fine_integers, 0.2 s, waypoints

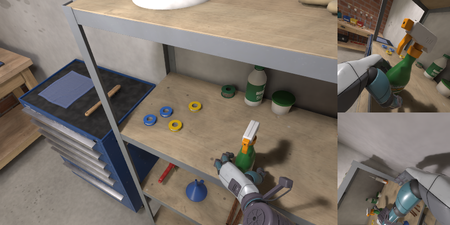R 661 0 295, 1 99 -13, 94 -5 -33, 119, tips 21 -14 152, 30 130 154, 6 130 155. L 708 513 43, 60 56 -58, 69 -73 0, 77, tips 22 -9 153, 30 -106 155, 6 -107 154. Camera 446 154 717, 9 70 -71, 97 -23 -10
66126,32,29480,-14669,-10301,-9142,11900,2127,-1355,15192,2995,12955,15362,573,13023,15453,70783,51252,4321,-23426,-9347,-12182,7719,2158,-900,15287,2970,-10648,15454,602,-10671,15444

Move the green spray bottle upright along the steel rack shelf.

66131,53,29471,-14669,-10301,-9139,11900,2125,-1353,15192,2996,12954,15362,572,13023,15453,70803,51304,4377,-23432,-9341,-12188,7051,2158,-1450,15287,2970,-10298,15454,602,-10321,15444
